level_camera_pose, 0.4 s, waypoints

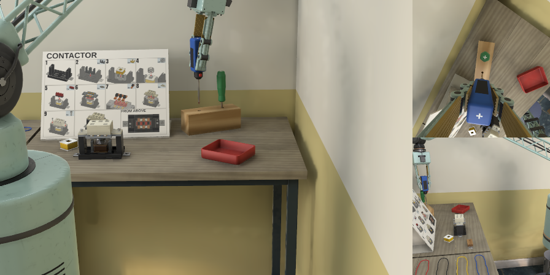R -33 401 2017, -17 98 -7, 38 1 -92, 41. Base. Camera 637, -1 31 95, 100 2 0
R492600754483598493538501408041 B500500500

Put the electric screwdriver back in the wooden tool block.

R492607754483598494538501408025
